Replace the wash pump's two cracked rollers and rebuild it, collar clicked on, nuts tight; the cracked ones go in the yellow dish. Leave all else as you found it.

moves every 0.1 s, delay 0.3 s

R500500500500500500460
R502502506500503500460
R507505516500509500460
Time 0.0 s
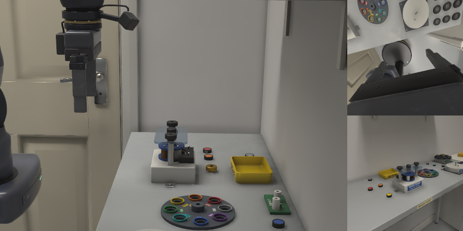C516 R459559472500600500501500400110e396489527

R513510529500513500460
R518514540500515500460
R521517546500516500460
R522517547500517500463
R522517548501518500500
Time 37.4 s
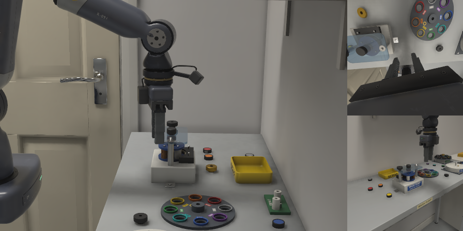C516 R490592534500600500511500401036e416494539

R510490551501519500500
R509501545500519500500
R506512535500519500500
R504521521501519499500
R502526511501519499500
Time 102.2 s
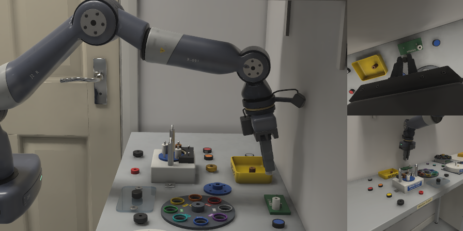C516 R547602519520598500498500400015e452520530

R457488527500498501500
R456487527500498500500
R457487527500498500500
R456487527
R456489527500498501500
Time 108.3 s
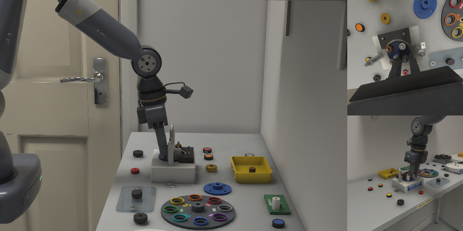C516 R492610553520598501505500400023e419495544

R500464500500500506500
R503458502500501509500
R507460506499502510500
R511470510499503510500
R514485513500503508500
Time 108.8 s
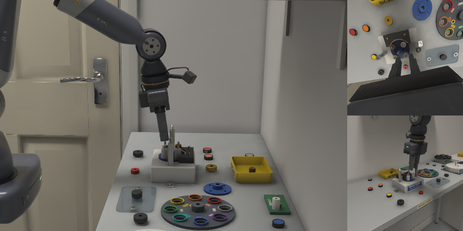C516 R492596553512599501505500400023e415493543

R514502514500503505500
R512518512500504502500
R509530508
R505536504501502500500
R501535502
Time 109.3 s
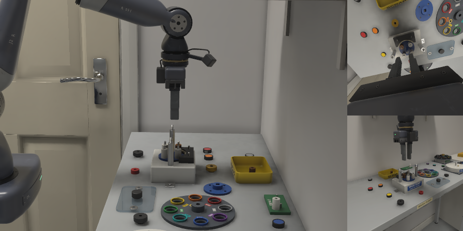C516 R498589559500600500500500400023e422496546

R499525500500500499500
R499517500
R499514499
R499511499
hold
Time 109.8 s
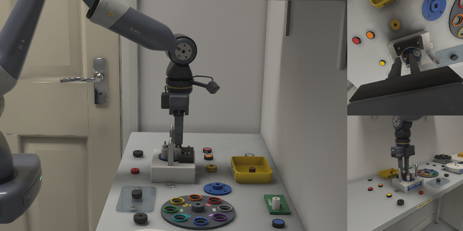C516 R500606561500600500497500400023e431501548

hold
R499499500500500500487
hold
hold
hold
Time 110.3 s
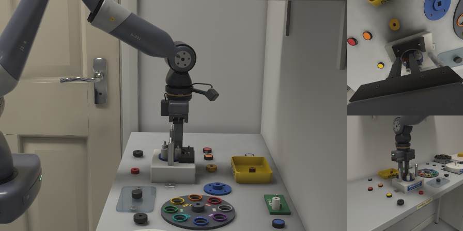C516 R500610561500600500497500400023e433503548

hold
R500500499500500500495
R500500499500500500504
hold
hold
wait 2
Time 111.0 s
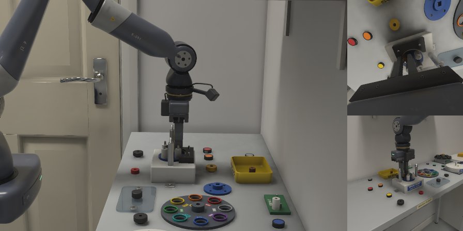C516 R500610561500600500497500400015e433503549

R499493499
R499486499
R499474499
R501465500
R505463500
R511468500
R521479499
R530491499
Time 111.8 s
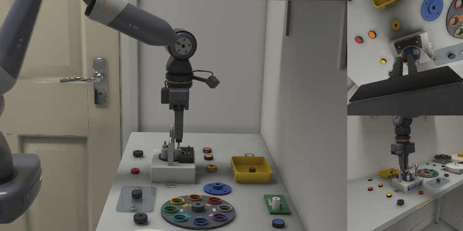C516 R501598561500600500497500400015e427499548

R538503499
R543511499
R547515498
R548515498
R546516499
